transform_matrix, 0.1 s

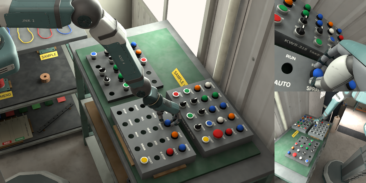R 579 -350 75, 0 0 -100, 82 -58 -1, 22, tips 15 28 125, 21 64 125, 4 65 126. Camera -113 -1072 1276, 41 56 -72, 82 -58 2
matrix: 0.579 0.815 -0.004 0.579 0.815 -0.579 0.003 -0.350 0.000 -0.005 -1.000 0.075; gripper: 0.022; thumb: 0.015 0.028 0.125; index: 0.021 0.064 0.125; middle: 0.004 0.065 0.126

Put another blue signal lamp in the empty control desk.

matrix: 0.579 0.816 -0.003 0.579 0.816 -0.579 0.004 -0.350 0.001 -0.005 -1.000 0.077; gripper: 0.008; thumb: 0.015 0.029 0.125
